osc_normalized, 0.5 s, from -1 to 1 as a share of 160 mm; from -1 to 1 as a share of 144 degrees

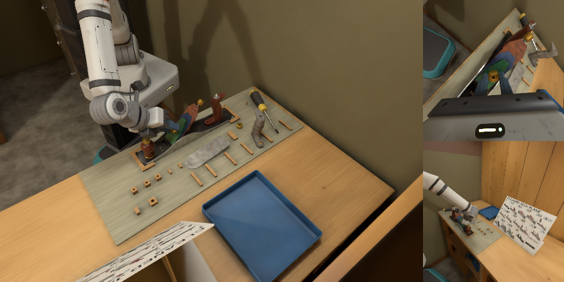R 458 -183 896, 21 65 -72, 80 31 52, 24. Camera 893 -594 1510, -38 54 -75, 81 58 1

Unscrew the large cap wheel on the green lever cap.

[-0.005, -0.004, 0.001, -0.091, -0.290, 0.323, 0.65]
